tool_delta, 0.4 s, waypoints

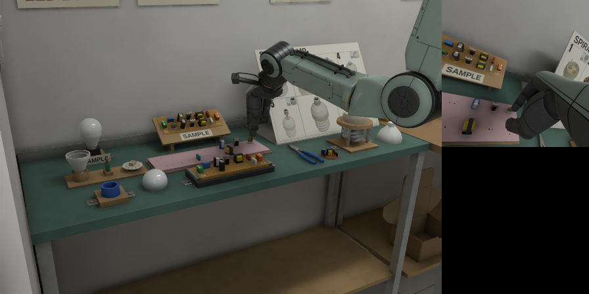R 92 401 1155, -9 99 5, -5 -6 100, 7, tips 19 38 149, 21 75 150, 8 52 89, -13 49 80. Base. Camera 472, 0 37 93, 100 -1 0

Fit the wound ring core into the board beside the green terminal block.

R497535513500494464500t500499500i500500500m500500500r500500500 B500500500
